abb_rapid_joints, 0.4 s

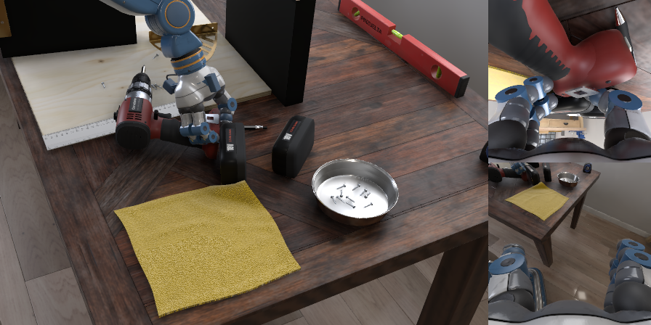R joints 2 20 -4 139 91 40 -77, 392 -35 947, 34 81 -49, 94 -33 10, 115, tips 0 -72 116, 15 70 117, -15 70 117. L joints 102 43 56 90 -22 41 -159, 325 602 825, 46 -17 -87, 29 96 -3, 35, tips 0 29 114, 13 -30 117, -15 -28 116. Torso joints 107. Camera 642 -267 1546, -21 72 -66, 95 32 4
T_ROB_R: MoveAbsJ [2.3,20.5,-3.7,139.2,90.8,39.6,-76.9], vmax, fine, tool0;
T_ROB_R: g_MoveTo 114.6;
T_ROB_R: Set_thumb [0.0,-71.6,115.8];
T_ROB_R: Set_index [15.3,70.4,117.4];
T_ROB_R: Set_middle [-15.3,70.4,117.4];
T_ROB_L: MoveAbsJ [102.0,43.4,55.6,90.0,-22.2,41.0,-159.1], vmax, fine, tool0;
T_ROB_L: g_MoveTo 35.1;
T_ROB_L: Set_thumb [0.0,28.8,114.4];
T_ROB_L: Set_index [13.5,-30.0,116.6];
T_ROB_L: Set_middle [-15.3,-27.9,116.0];
Set_torso [106.9];

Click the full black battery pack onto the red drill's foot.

T_ROB_R: MoveAbsJ [2.2,20.4,-3.6,139.2,90.8,39.5,-76.9], vmax, fine, tool0;
T_ROB_L: MoveAbsJ [101.4,43.5,54.8,89.6,-22.8,41.4,-158.9], vmax, fine, tool0;
T_ROB_L: g_MoveTo 37.4;
T_ROB_L: Set_thumb [0.0,30.6,115.8];
T_ROB_L: Set_index [15.4,-30.0,117.5];
T_ROB_L: Set_middle [-15.5,-29.4,116.5];
